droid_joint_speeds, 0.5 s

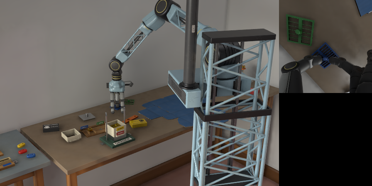R joints -14 71 31 85 -51 39 -103, 670 417 15, 0 0 -100, -99 14 0, 18, tips 0 -22 158, 30 124 157, 0 20 160, -30 124 157. Torso joints 628. Base. Camera -1707 788 1078, 90 -20 -38, -21 -98 0

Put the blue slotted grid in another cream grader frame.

[0.00, 0.00, 0.00, 0.00, 0.00, 0.00, 0.00, 0.95, 0.000, 0.012, 0.000, 0.000, 0.000, 0.000, 0.000, -0.010, 0.000, 0.000, 0.000, 0.000, 0.000, 0.000, 0.000, 0.000]
